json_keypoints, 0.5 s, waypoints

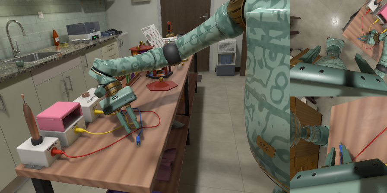R 430 -245 59, -34 48 -81, 92 -3 -40, 21. L 412 -5 437, 0 0 -100, 0 -100 0, 110. Base. Camera 444 367 406, -10 -92 -37, -99 14 -9
{"right": {"points": [470.5, -302.3, 156.4, 411.0, -244.3, 67.4, 448.9, -245.7, 50.8]}, "left": {"points": [412.1, -5.5, 557.1, 412.0, -70.5, 437.2, 411.7, 59.5, 437.1]}, "base": [0.0, 0.0, 0.000]}

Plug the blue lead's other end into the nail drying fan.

{"right": {"points": [485.5, -302.0, 116.7, 416.3, -243.8, 35.2, 452.1, -245.1, 14.3]}, "left": {"points": [412.5, -5.3, 557.0, 412.3, -70.4, 437.1, 412.0, 59.6, 437.0]}}
